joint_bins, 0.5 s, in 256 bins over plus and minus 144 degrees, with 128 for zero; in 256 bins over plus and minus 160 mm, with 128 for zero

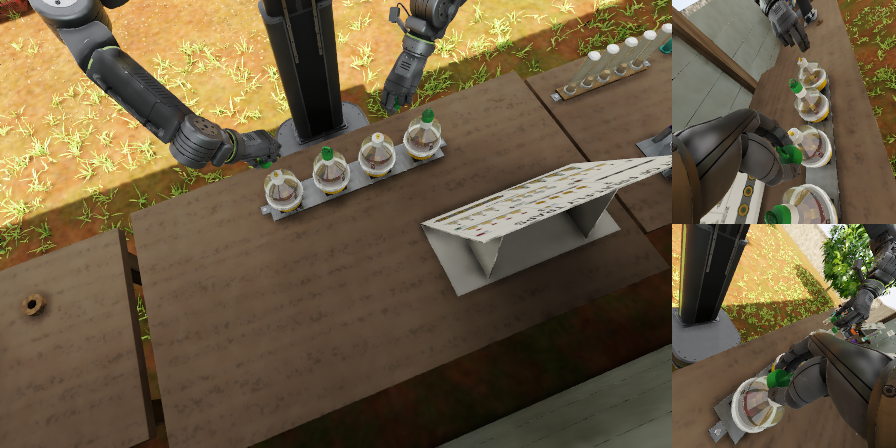R joints 88 54 -110 84 131 -67 -96, 479 -247 174, 0 0 -100, -35 94 0, 21, tips 12 22 105, 20 54 105, 5 55 105, -9 35 47, -18 35 43. L joints 89 45 -109 115 65 -38 26, 469 67 194, -1 0 -100, -58 82 0, 21, tips 13 -21 104, 20 -55 105, 5 -54 105, -9 -36 47, -18 -35 43. Torso joints 817. Base. Camera 957 -201 841, -38 6 -92, 35 93 -8

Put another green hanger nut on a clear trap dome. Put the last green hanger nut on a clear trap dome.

127 124 129 122 129 125 125 19 128 128 128 128 128 128 128 128 128 128 128 128 128 128 128 125 121 129 120 128 129 128 19 128 128 128 128 128 128 128 128 128 128 128 128 128 128 128 128 128 128 128
